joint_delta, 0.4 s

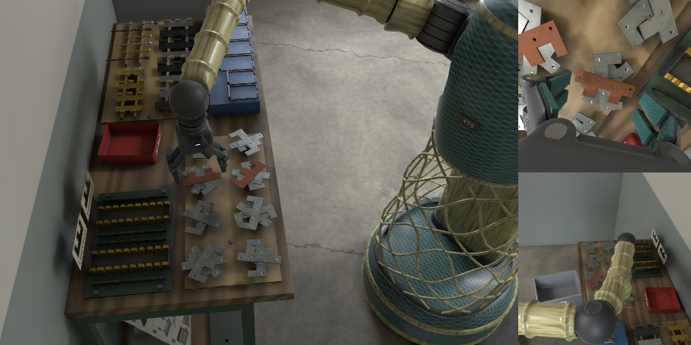R joints 114 52 59 95 104 77 -33, 787 -350 50, 0 1 -100, 95 -33 0, 106. Torso joints 559. Camera 1198 470 1038, -40 -54 -74, -80 60 -1

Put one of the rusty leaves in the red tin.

R499500498502495495511500
